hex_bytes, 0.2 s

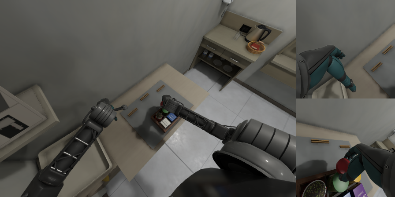R 129 787 372, 0 100 0, 1 0 100, 55, tips 15 13 124, 23 82 125, 6 82 125, -10 42 56. L -210 570 228, 0 100 0, 55 0 -83, 96, tips 15 12 123, 21 -106 124, 4 -106 125, -13 -107 122. Base. Camera 927, 0 88 47, 100 0 0

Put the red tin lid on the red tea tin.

8E35FA7F97F38017BA964800800800800800800800800800800800800800800800800800800000800800800800800800800800800800800800800800800
